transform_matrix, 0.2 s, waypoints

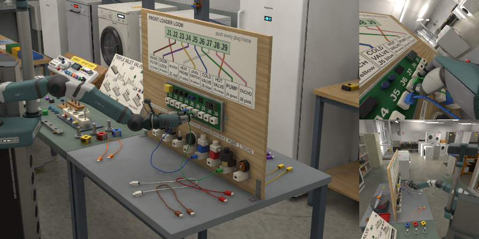R 152 880 255, -48 87 9, 87 49 0, 4, tips 15 33 124, 16 59 125, 7 46 62. Base. Camera 2334 711 995, -94 5 -33, 6 100 -1
matrix: 0.049 0.874 -0.484 0.152 -0.079 0.487 0.870 0.880 0.996 -0.004 0.093 0.255; gripper: 0.004; thumb: 0.015 0.033 0.124; index: 0.016 0.059 0.125; middle: 0.007 0.046 0.062
base: 0.000 0.000 0.000

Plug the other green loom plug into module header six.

matrix: 0.048 0.874 -0.484 0.149 -0.078 0.486 0.870 0.883 0.996 -0.004 0.092 0.254; gripper: 0.000; thumb: 0.019 0.066 0.109; index: 0.023 0.026 0.108; middle: 0.007 0.045 0.062
